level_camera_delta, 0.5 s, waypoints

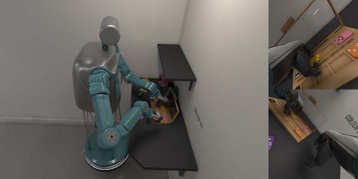R 157 888 761, 0 100 0, 97 0 23, 23, tips 16 21 106, 16 73 108, 6 44 74. L 253 945 982, 0 100 0, -100 0 -4, 18, tips 17 -24 107, 17 -70 108, 7 -43 65. Base. Camera 961, 2 61 79, 100 -3 0

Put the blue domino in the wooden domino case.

R500500500500500500501t500500500i500500500m500500500 L495487522501501494499t500500500i500501500m500500509 B500500500
